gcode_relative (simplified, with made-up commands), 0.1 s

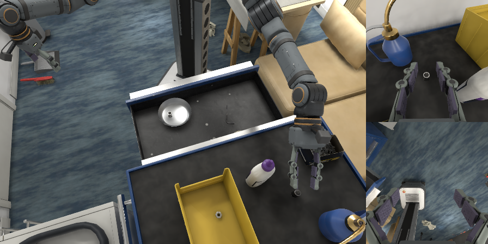R 642 -215 1030, 0 0 -100, 0 -100 0, 106. L 640 745 1048, 79 36 -50, 43 -90 1, 40. Camera 911 560 1693, -39 -26 -88, -48 88 -5

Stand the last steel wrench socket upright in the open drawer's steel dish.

T1 G91 G1 X0.0 Y-0.1 Z0.0
T2 G91 G1 X0.1 Y0.1 Z-1.1 A-0.1 B-0.4 C0.5 S39.6
